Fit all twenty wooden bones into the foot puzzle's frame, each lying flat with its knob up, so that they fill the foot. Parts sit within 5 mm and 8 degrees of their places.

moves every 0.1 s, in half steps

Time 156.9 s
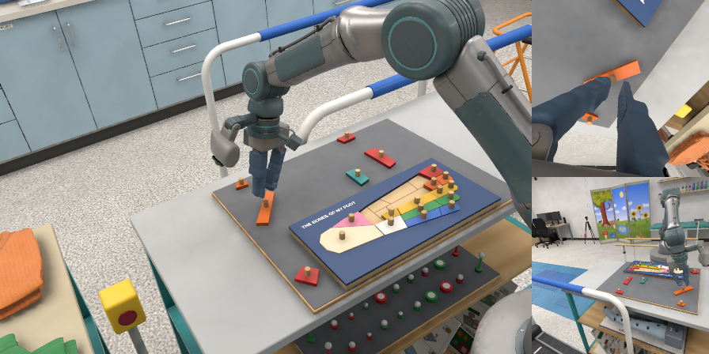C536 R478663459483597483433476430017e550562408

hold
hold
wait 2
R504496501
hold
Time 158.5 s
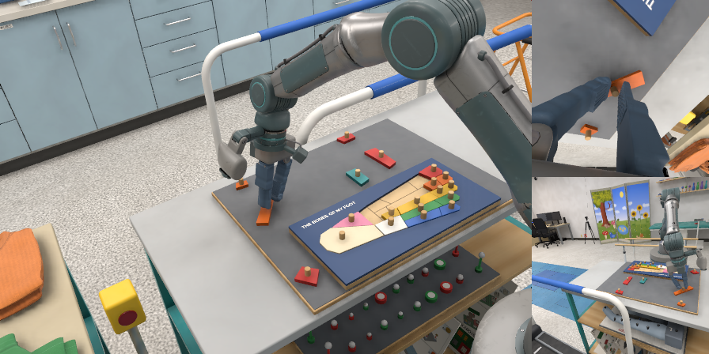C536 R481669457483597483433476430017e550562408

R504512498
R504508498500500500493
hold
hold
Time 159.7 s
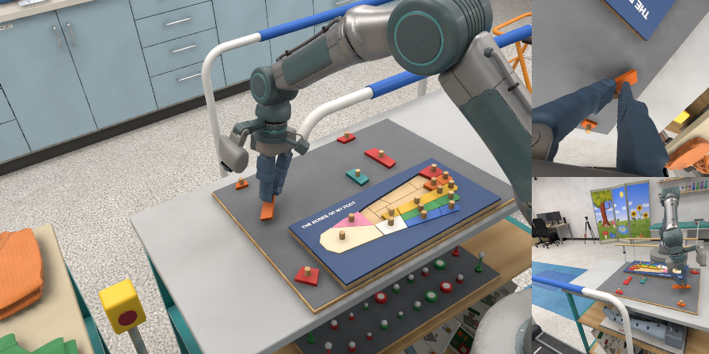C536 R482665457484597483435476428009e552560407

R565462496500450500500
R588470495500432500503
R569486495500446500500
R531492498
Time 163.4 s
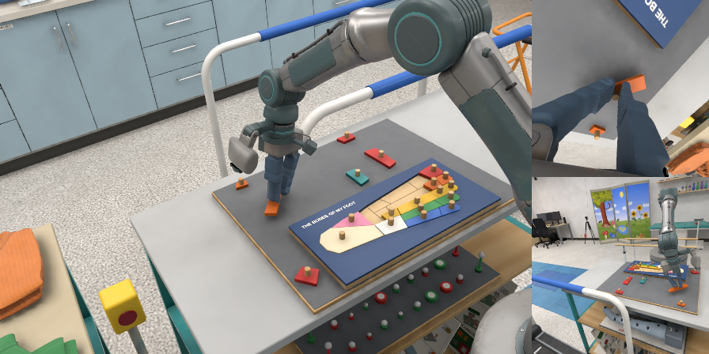C536 R486667461485597482437477426011e553561409

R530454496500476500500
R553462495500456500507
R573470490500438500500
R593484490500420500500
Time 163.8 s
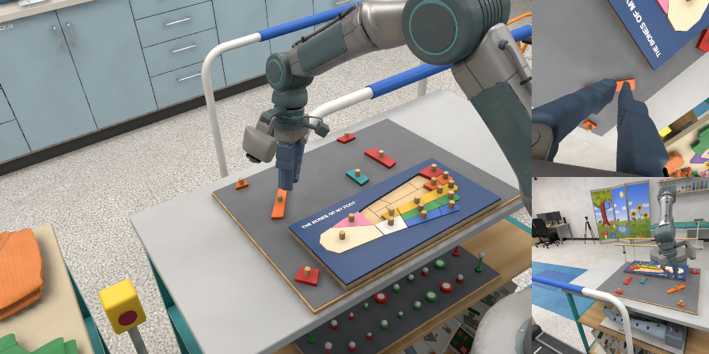C536 R495660460489597479460477411009e558557407

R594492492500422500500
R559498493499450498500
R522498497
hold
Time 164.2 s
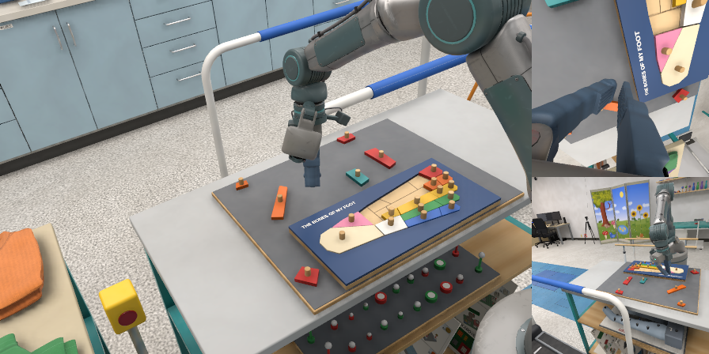C536 R507659459497597477494477403009e561554407

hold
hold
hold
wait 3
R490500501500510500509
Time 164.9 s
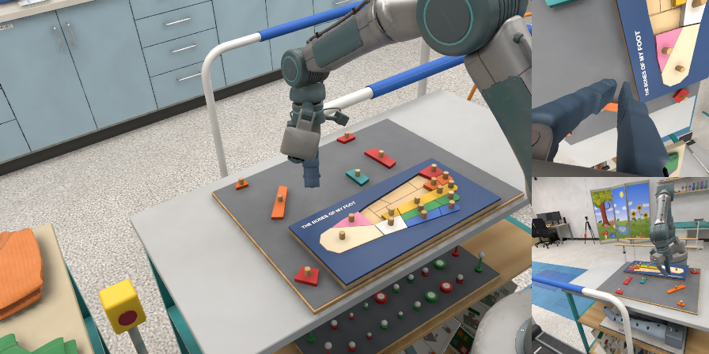C536 R507659459498597477494477403009e561554407

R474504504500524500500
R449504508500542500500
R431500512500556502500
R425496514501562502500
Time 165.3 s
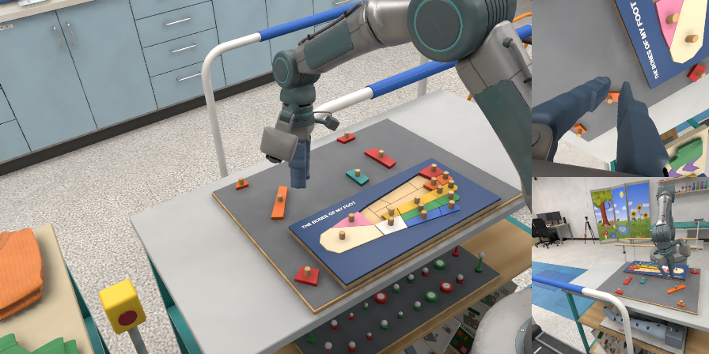C536 R498660461492597478469477408018e558557408

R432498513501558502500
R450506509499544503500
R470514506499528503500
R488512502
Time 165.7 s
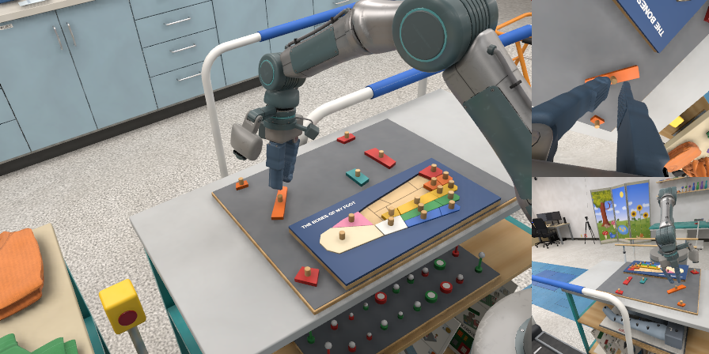C536 R487662463485597481442476422018e554560410

R497506500501504502500
hold
R501498499
hold
hold
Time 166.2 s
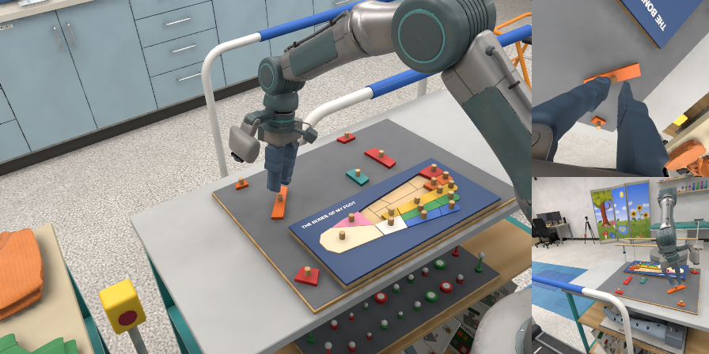C536 R487663463484597482440476423018e554561410

hold
R510508493
R516518488499500499500
R516526488
R510528491
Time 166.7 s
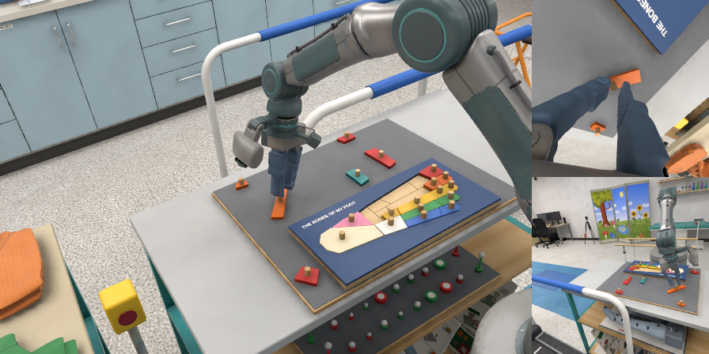C536 R488666461485597481440476423018e554560410

R506526495
R503522497
R501512499
R501506499501500501492
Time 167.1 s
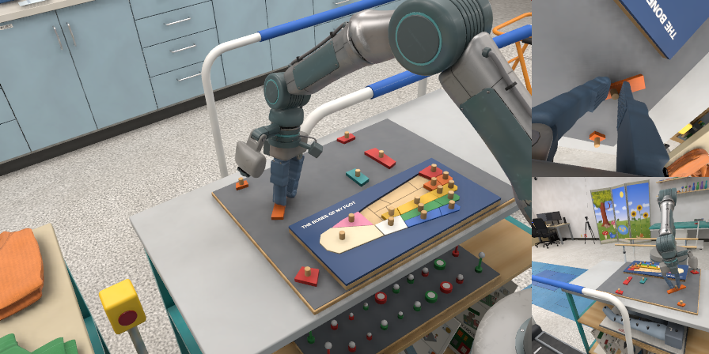C536 R489671461485597481440476423018e553562411

hold
R503498500500500500500
hold
hold
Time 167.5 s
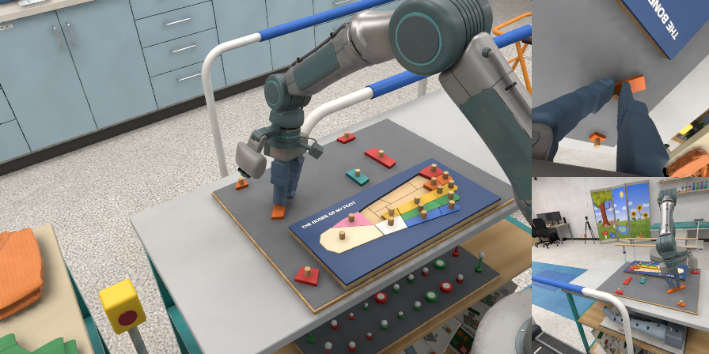C536 R489672461485597481440476423011e553562411

R501492499
R501484499
R501472499
R504460499500498500500
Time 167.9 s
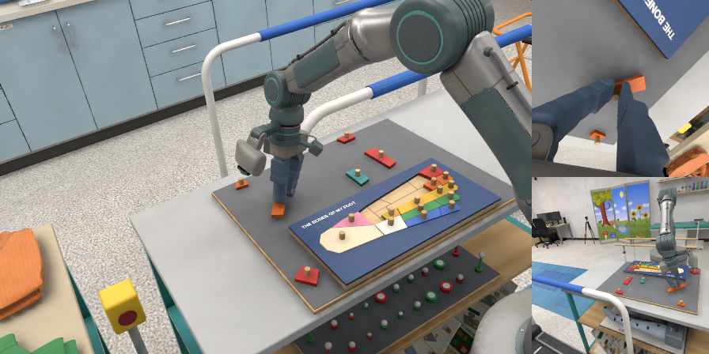C536 R489670461485597481440476423011e554561410

R514454498500486500500
R531454496500472500500
R560462494500450500500
R584472492500430500500
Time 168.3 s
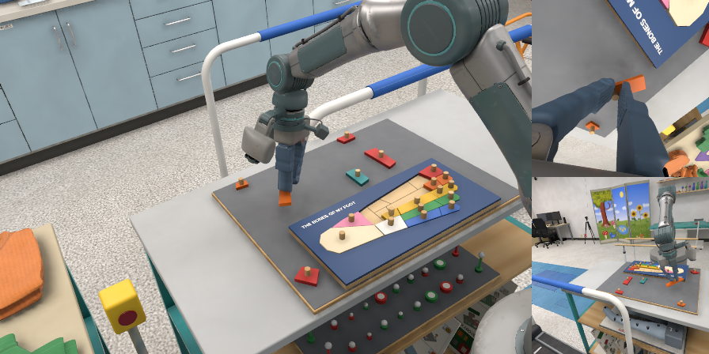C536 R495661460489597479456477414011e557557408

R606484489500410500500
R617492488502398499500
R625496489501392498500
R626498490500390498500
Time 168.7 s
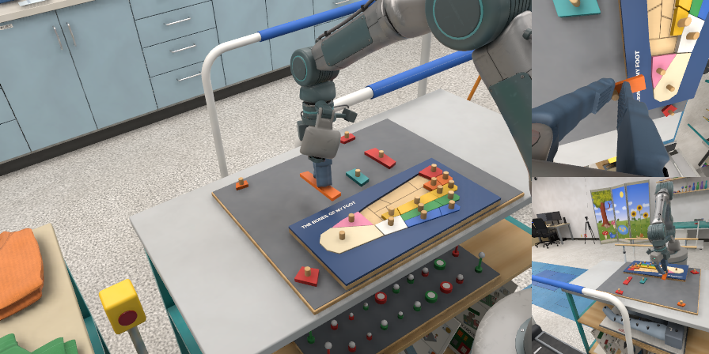C536 R517659458503598478519478404011e565552405

R626500492500390498500
R626498495501390498500
R625498494501390498500
R619498495501392498500
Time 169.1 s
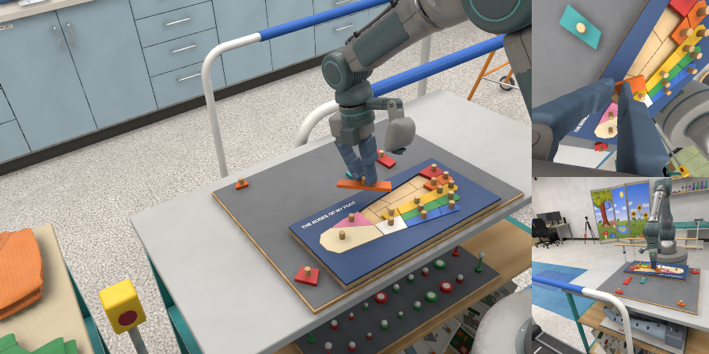C536 R538659457515598485574479436011e574545399

R606498497503404497500
R585498497503422496500
R559504499501446497500
R536510498500466498500
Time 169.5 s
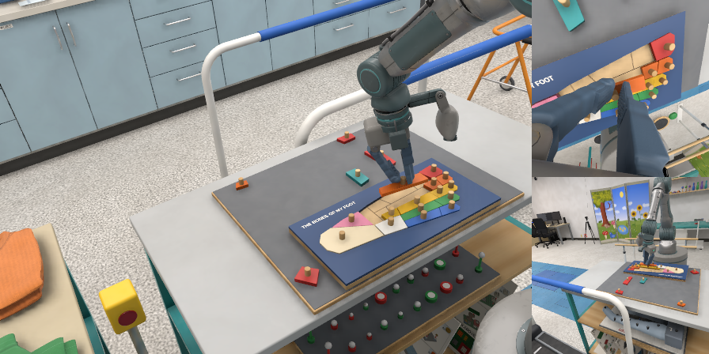C536 R559660457521598499598479494011e581540392

R516516498
R506518498
R502516498502500498500
R500508498
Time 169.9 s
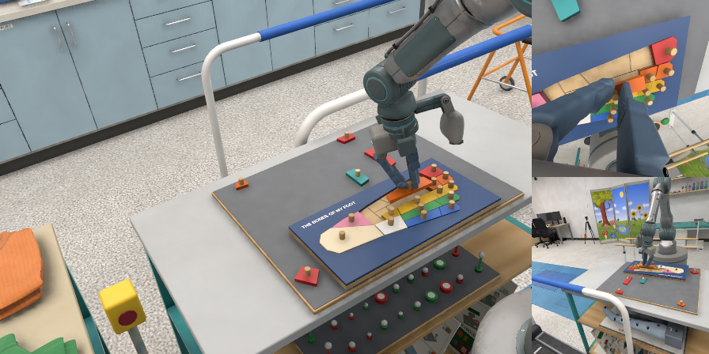C536 R561664457522598500598478500011e581540393

hold
hold
hold
hold
hold
R500498498
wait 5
R502506498
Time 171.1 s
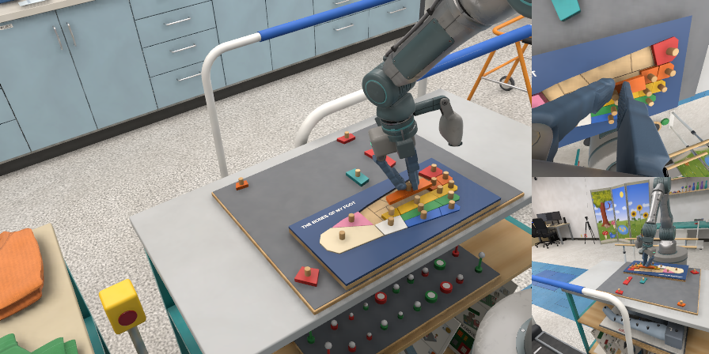C536 R561664457522597501597478500011e581540393

R502512500502500498500
R502516500
R500514498
R502512498
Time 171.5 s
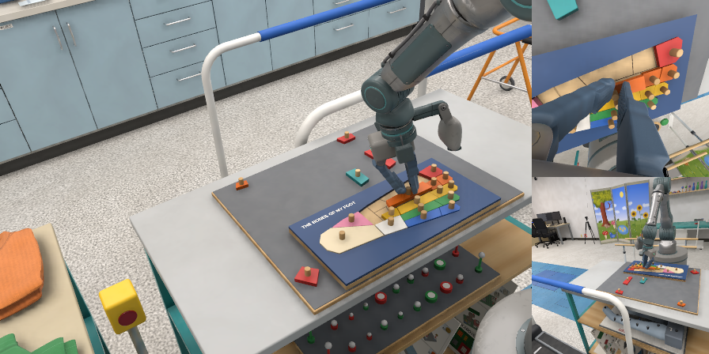C536 R561667457523597502597477500011e580541394

R502508498
R504506498
R504504496
hold
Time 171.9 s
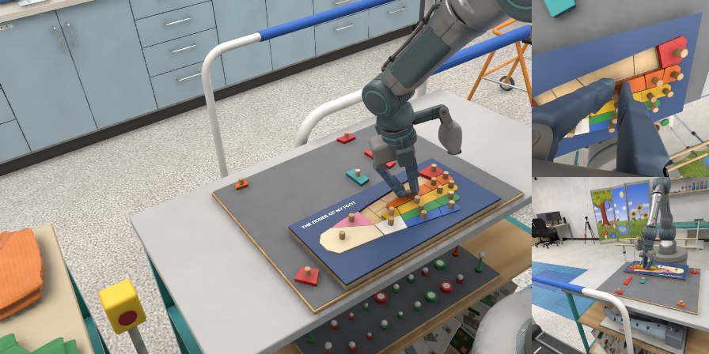C536 R561669457523597502597477500011e579542395

R504500496
hold
hold
hold
R502500498498500500506
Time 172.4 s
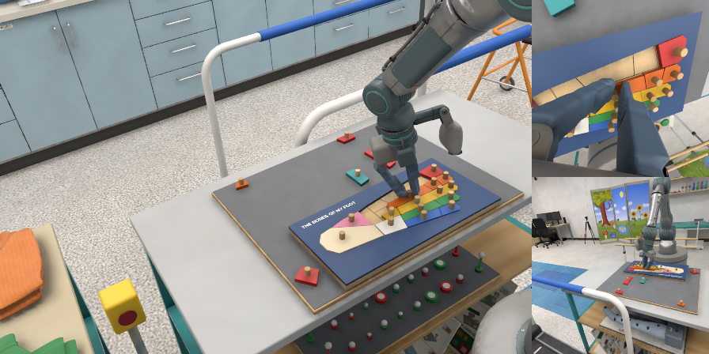C536 R561669457523597502597477500011e580541395

hold
R504496498
R504488498
R504474498
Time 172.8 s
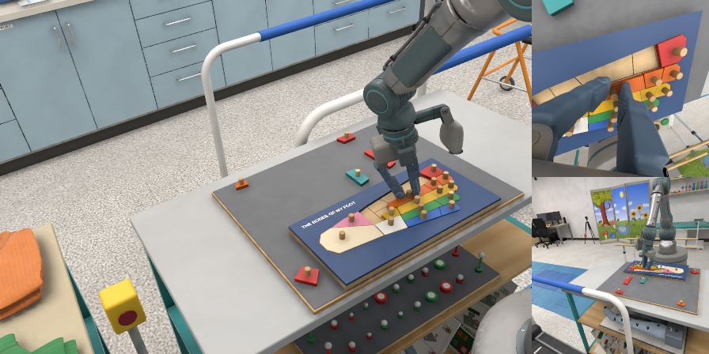C536 R562668457523597501597477500017e580541395

R500464500
R486460503502498500500
R466466508500496498500
R437478516500492500500
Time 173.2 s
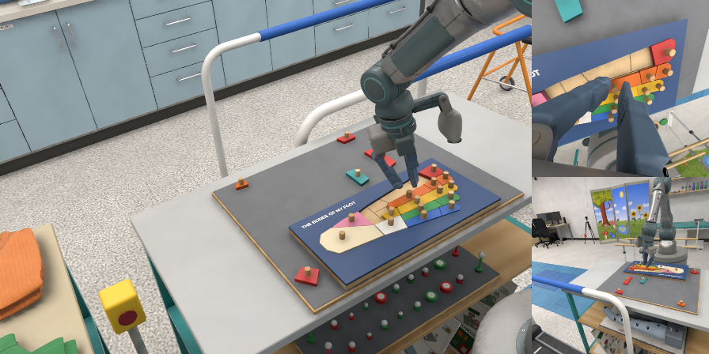C536 R559662457523597502597477502017e581540392

R413490522500488500500
R389498526500484500500
R374498530500482500500
R367498532500482502500
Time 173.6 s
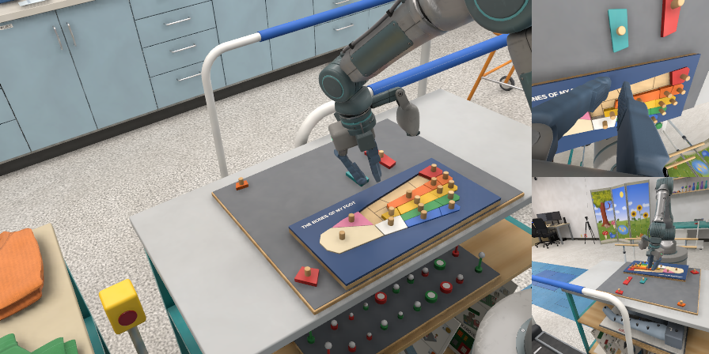C536 R538661463524597504596476511017e570545397

R366498534500482502500
R367500534500482502500
R366500534502482502500
R366498534502482502500
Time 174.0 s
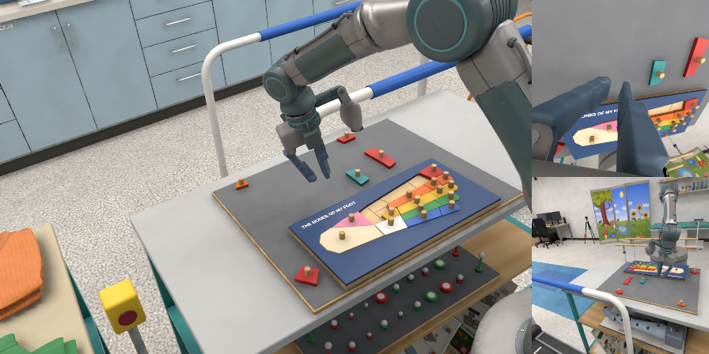C536 R511661470523597506594476523017e555556404

R366498534502480502500
R368500534499480504500
R370500535499482504500
R388498531501484502500
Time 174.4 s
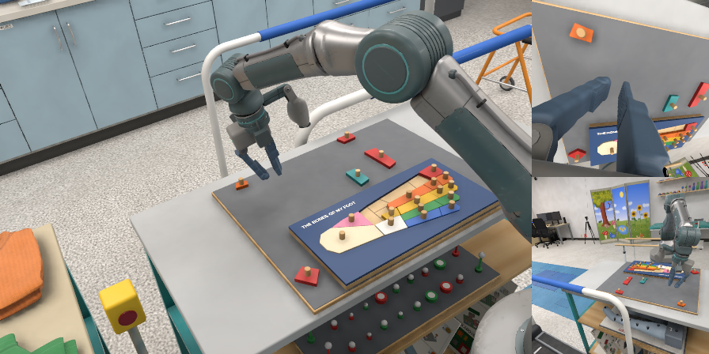C536 R484660476522597509591477535017e539573410

R406500525501488503500
R439506517501492503500
R464514510501494503500
R487512506
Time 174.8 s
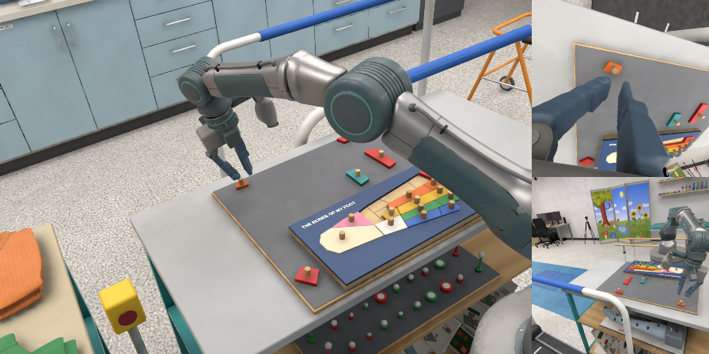C536 R470662480521597510588477541017e530589414

R497504503
hold
hold
hold
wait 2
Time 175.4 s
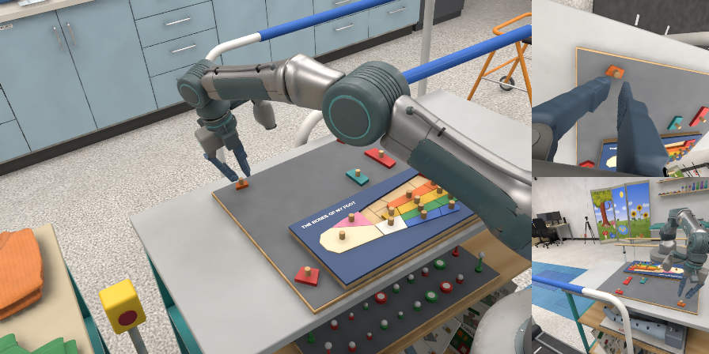C536 R469663480520597511588477542017e529589414

R507498498
hold
hold
hold
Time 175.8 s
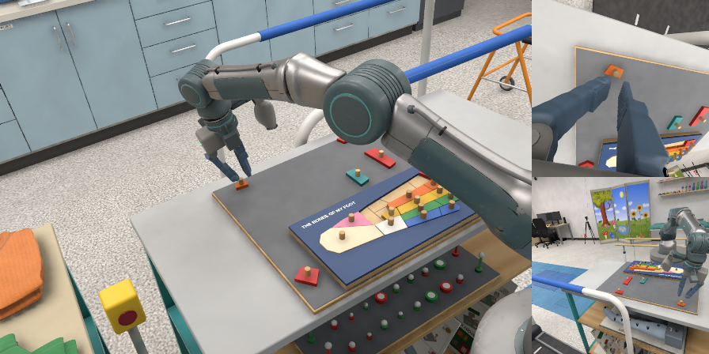C536 R469663480520597511588477542017e530589414

R500508506
R499518514
R499528514498500499500
R501526509
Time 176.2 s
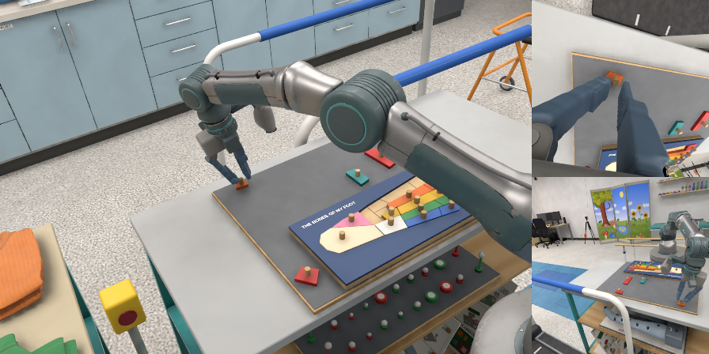C536 R468667483520597510588477542017e528594416

R502524501
R503520499
R503514497
R503506499502500501493
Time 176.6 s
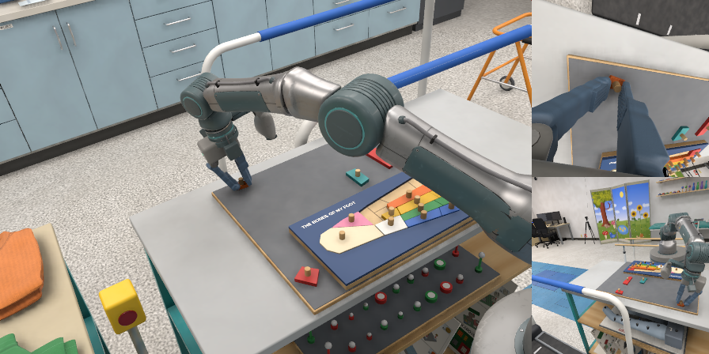C536 R468672483520597510588477542017e528596416

hold
hold
R503498497500500500497
hold
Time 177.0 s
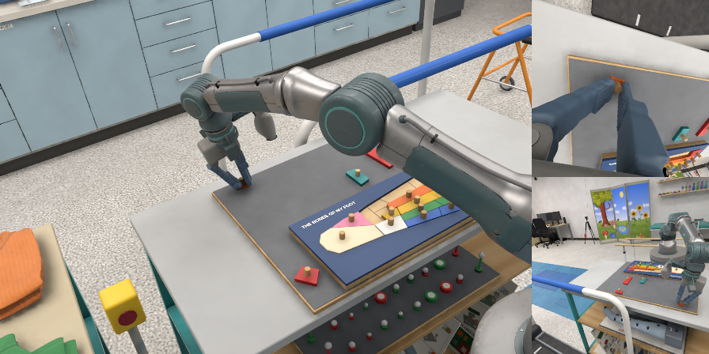C536 R468672483520597511588477542011e528595416

hold
R503496499
R503492499
R503484499
R504472500
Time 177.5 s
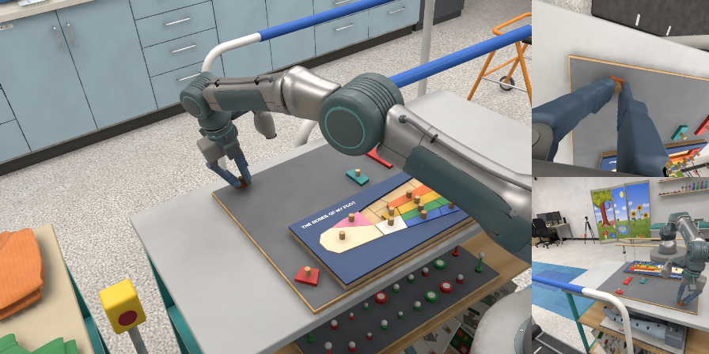C536 R468670483520597511588477542011e528595416

R505460498500502500500
R516454493500512500500
R527454487500526500500
R549460475500550500500
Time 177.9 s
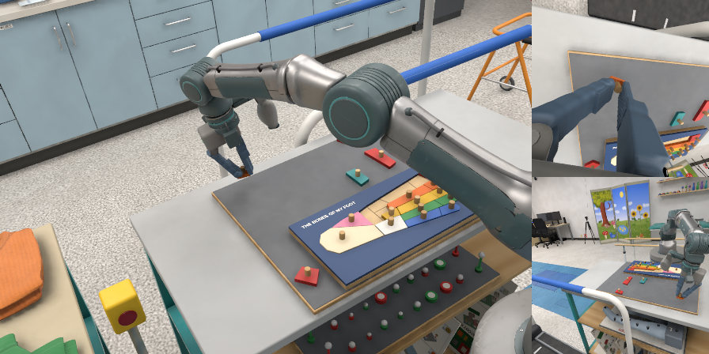C536 R470663482521597509591477534011e530591415

R567470466498570501500
R584482456498590502500
R593492450498602500500
R597496446500608500500
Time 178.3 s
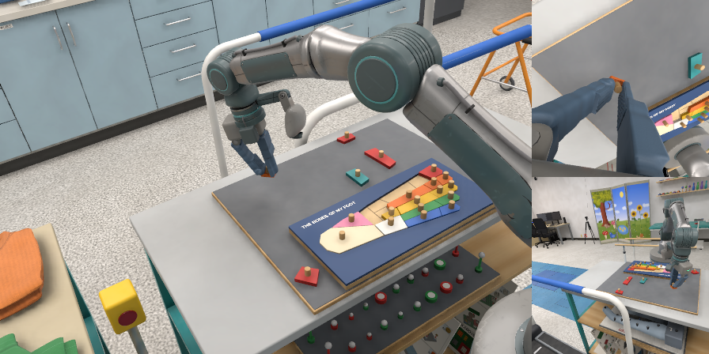C536 R488660473521598494593478470011e539576413

R595496447498608501500
R594494448498608501500
R592496449497608500500
R592496451499608499500
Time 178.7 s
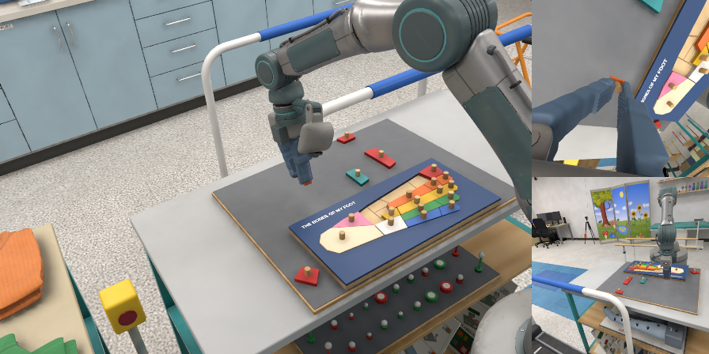C536 R506659462510598481548478415011e554560409

R591496452498608499500
R592496452498608499500
R590496456498608500500
R591496457500606500500
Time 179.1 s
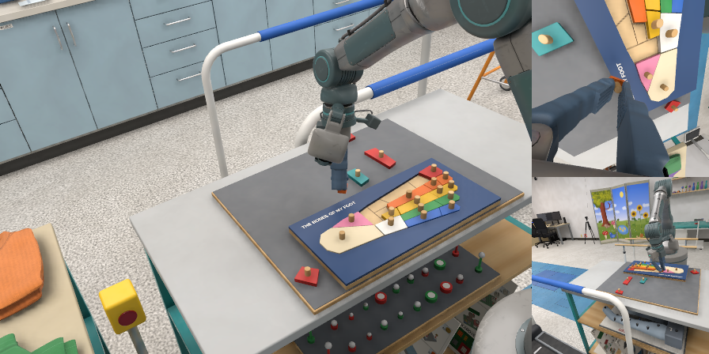C536 R524659454494597478476478406011e570548402

R589496459500604500500
R578498464500592500500
R563498472500576500500
R545504480499552499500
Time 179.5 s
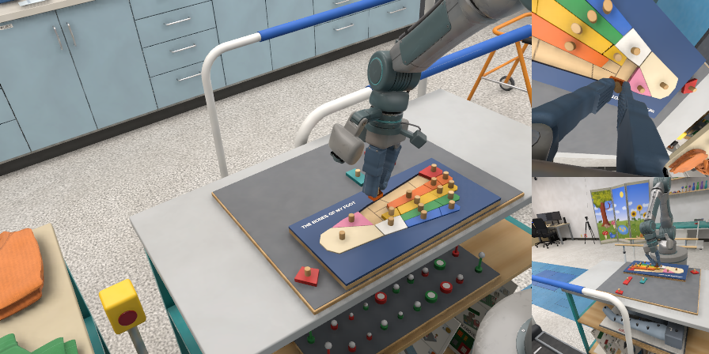C536 R538660447482597486427477436011e583539391

R527508486498532499500
R512516494
R504518498501504498500
R501516498
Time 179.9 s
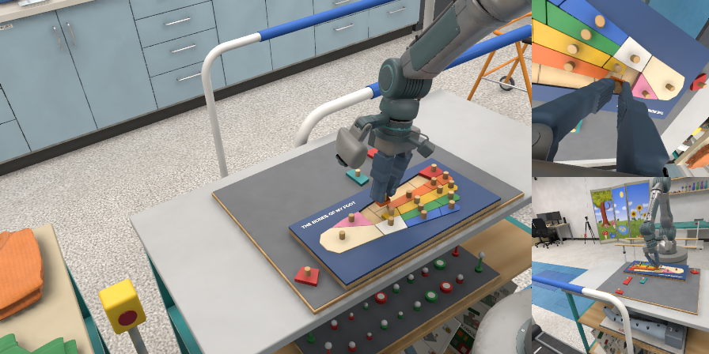C536 R541663446481597487420477444011e585539390

R501508498
hold
R501498498
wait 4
R499498497
hold
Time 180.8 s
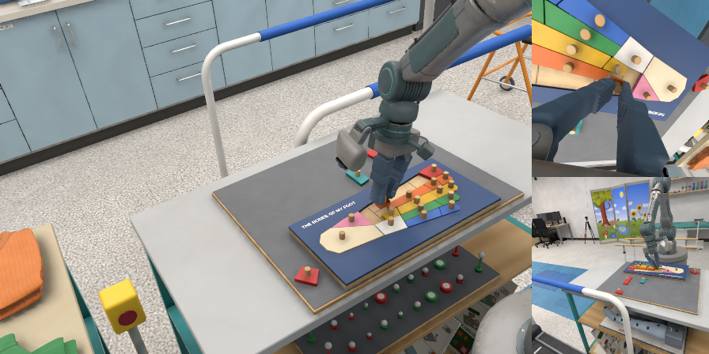C536 R541664446482597487421478443011e584539390

hold
R498498499
hold
hold
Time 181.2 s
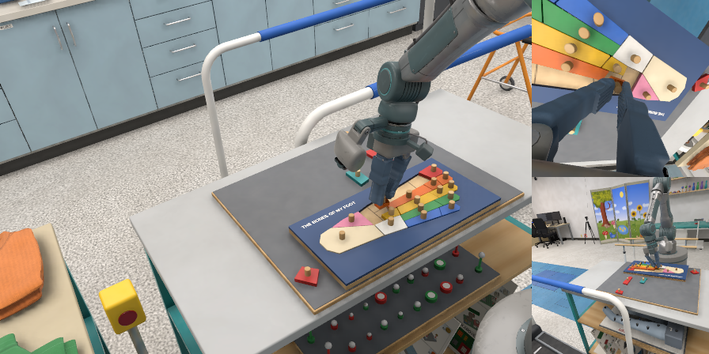C536 R540664446482597487421478443011e584539391

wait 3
R502506497
R503512495502500501500
R502516497
R501514498
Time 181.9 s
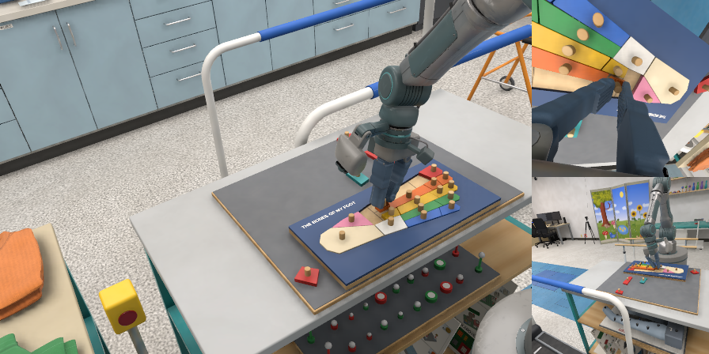C536 R540666446481597488421478443011e584539391

R501514498
R501510498
R504506498
R504502498
